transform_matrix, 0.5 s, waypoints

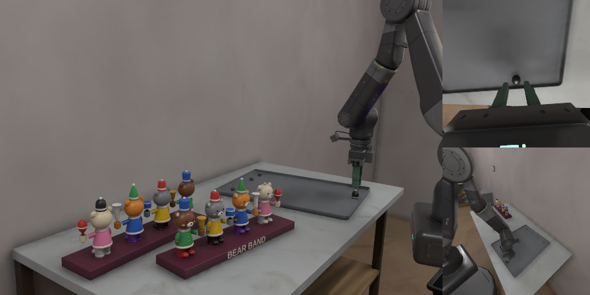R 341 -245 58, 0 0 -100, -12 -99 0, 33. Base. Camera 254 1192 458, 37 -91 -21, -93 -38 2
matrix: 0.993 -0.121 0.001 0.341 -0.121 -0.993 0.000 -0.245 0.001 0.000 -1.000 0.058; gripper: 0.033
base: 0.000 0.000 0.000

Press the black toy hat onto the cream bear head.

matrix: 0.993 -0.121 0.001 0.340 -0.121 -0.993 0.001 -0.245 0.001 -0.001 -1.000 0.046
